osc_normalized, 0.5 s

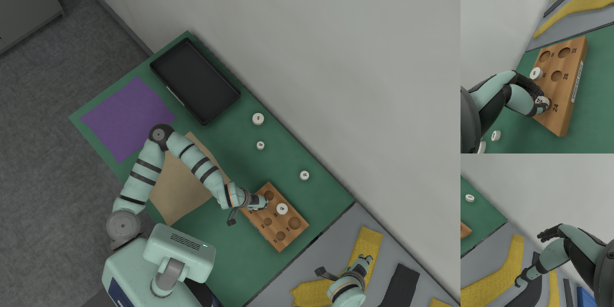R 584 -313 275, 0 1 -100, 100 0 0, 81, tips 13 -10 103, 18 89 104, 3 90 105. L 533 20 57, 0 0 -100, -84 54 0, 15, tips 12 -25 104, 18 -52 105, 4 -55 105. Base. Camera 256 -149 1555, 21 24 -95, 77 -64 1

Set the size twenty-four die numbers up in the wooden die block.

[0.000, 0.000, 0.000, 0.000, 0.000, 0.000, -1.00, 0.000, 0.000, 0.000, 0.000, 0.000, 0.000, 0.000, 0.000, 0.000, -0.004, -0.005, -0.047, 0.000, 0.000, 0.000, 0.99, 0.000, 0.000, 0.000, 0.000, 0.000, 0.000, 0.000, 0.000, 0.000, 0.000, 0.000, 0.000]
